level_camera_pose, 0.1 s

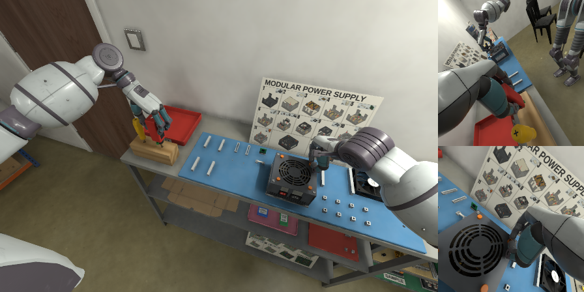R 345 566 414, -1 100 0, 16 0 99, 0, tips 24 44 133, 27 69 136, 9 54 87. L -241 483 523, 0 100 0, -94 0 34, 36, tips 22 -28 153, 30 -85 154, 6 -85 154. Base. Head 14 48. Camera 1517, 0 75 67, 100 0 0
R586641354499600500516500599000t500500500i500500500m500500500 L440621381500600500406500534036t500500500i500500500m500500500 B500500500 E500500

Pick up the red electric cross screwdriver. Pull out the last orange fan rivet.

R586640354499600500516500599000t501507496i501493497m500500499 L440621381500600500406500534022t502477494i500514496m500509497
